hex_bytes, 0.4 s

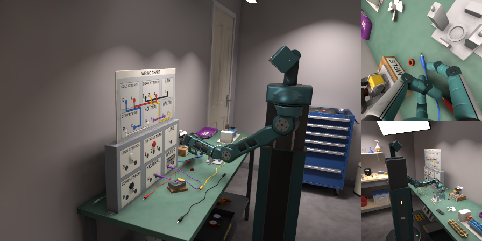R 133 601 1789, 22 77 60, -26 64 -72, 31, tips 0 30 107, 18 11 152, -18 11 152. Base. Camera 1504, 1 21 98, 100 -3 0

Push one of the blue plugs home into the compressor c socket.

8007F082A800800800CA2800800800800800800800800800800800800
